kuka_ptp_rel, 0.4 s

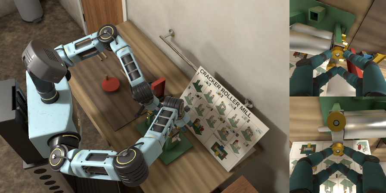R joints 124 34 -124 95 -74 59 125, 565 -131 1014, 32 12 -94, -33 94 0, 18, tips 17 -16 130, 19 18 131, -19 5 126, -19 -5 126. L joints 110 6 -100 91 -88 93 -149, 460 -14 1013, 27 21 -94, -61 79 1, 18, tips 19 16 130, 19 -18 131, -19 -5 126, -19 4 126. Torso joints 675. Base. Camera 244 -688 2119, 15 55 -82, 96 -26 -1

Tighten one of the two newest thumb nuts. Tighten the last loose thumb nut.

R: PTP_REL {A1 1.67, A2 -2.17, A3 -2.03, A4 0.20, A5 -0.53, A6 0.22, A7 9.31}
R: GRIP(2.7)
L: PTP_REL {A1 -0.09, A2 0.94, A3 0.22, A4 1.12, A5 -0.59, A6 -1.03, A7 -2.35}
L: GRIP(2.7)
